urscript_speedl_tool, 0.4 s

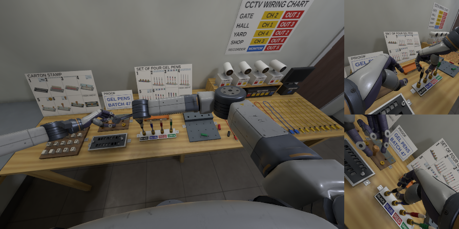R -177 519 394, 1 100 0, -45 1 89, 17, tips 15 30 125, 24 63 125, 6 63 125, -10 40 66, -21 40 59. L -305 480 372, 72 68 12, -13 30 -94, 10, tips 15 -29 124, 15 -64 125, 7 -44 74, -10 -40 66, -21 -39 60. Base. Head -7 49. Camera 655, 0 75 66, 100 0 0

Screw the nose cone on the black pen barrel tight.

speedl(in_tool([-0.004, 0.000, 0.000, 0.00, 0.00, -1.55]), a=5) # right
rq_move(208) # right
set_thumb([0.000, 0.000, 0.000]) # right
set_index([0.000, 0.000, 0.000]) # right
set_middle([0.000, 0.000, 0.000]) # right
set_ring([0.000, 0.000, 0.000]) # right
set_little([0.000, 0.000, 0.000]) # right
speedl(in_tool([0.000, 0.000, 0.000, 0.00, 0.00, 0.00]), a=5) # left
rq_move(228) # left
set_thumb([0.000, 0.000, 0.000]) # left
set_index([0.000, 0.000, 0.000]) # left
set_middle([0.000, 0.000, 0.000]) # left
set_ring([0.000, 0.000, 0.000]) # left
set_little([0.000, 0.000, 0.000]) # left
set_base([0.000, 0.000, 0.000])
set_head([0.00, 0.00])
